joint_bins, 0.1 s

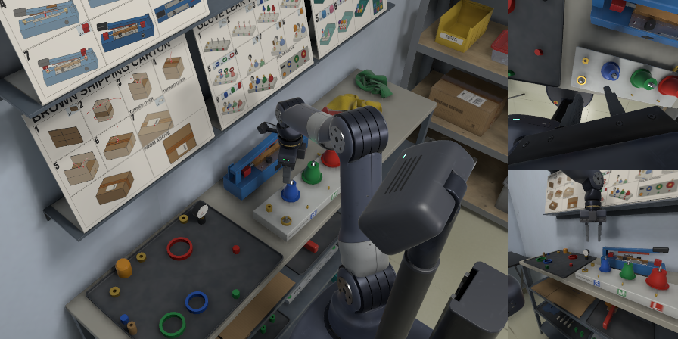R joints 28 27 88 0 66 -56, 439 -203 1044, -1 0 -100, 47 -88 0, 41. Torso joints 541. Base. Camera -157 665 2114, 45 -54 -71, -77 -64 0

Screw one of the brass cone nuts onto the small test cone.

118 126 135 129 122 130 95 128 128 128 128
